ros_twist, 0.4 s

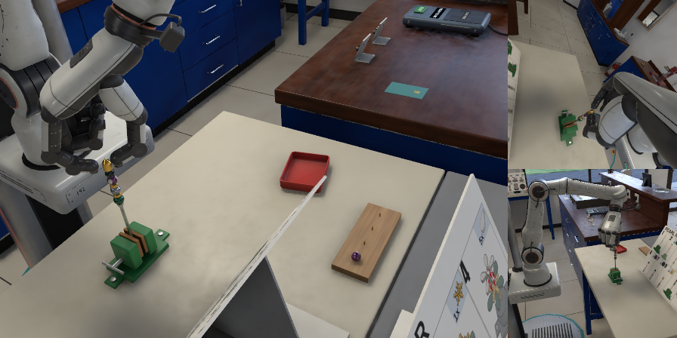R 495 -156 189, 1 -1 -100, -61 -80 0, 5, tips 25 48 154, 25 86 157, 9 62 105, -14 57 94, -30 55 85. Camera 992 -451 579, -49 62 -61, 82 57 -8

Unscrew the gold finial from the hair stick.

twist: {linear: {x: 0.001, y: 0.000, z: -0.001}, angular: {x: 0.00, y: -0.01, z: -0.21}}
gripper: {position: 0.001}
thumb: {thumb_x: -0.001, thumb_y: -0.009, thumb_z: 0.000}
index: {index_x: 0.000, index_y: -0.012, index_z: 0.000}
middle: {middle_x: 0.000, middle_y: 0.000, middle_z: 0.000}
ring: {ring_x: 0.000, ring_y: 0.000, ring_z: 0.000}
little: {little_x: 0.000, little_y: 0.000, little_z: 0.000}
